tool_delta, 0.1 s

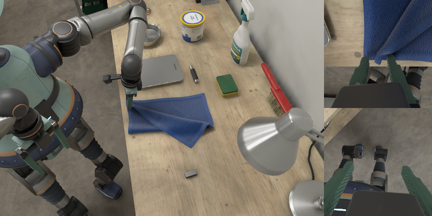R -333 652 348, 0 100 0, -56 0 -83, 80. L -186 857 692, -20 97 11, 17 14 -97, 30. Camera 889, -5 79 61, 100 6 0

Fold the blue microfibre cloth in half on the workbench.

R500500500 L499496492
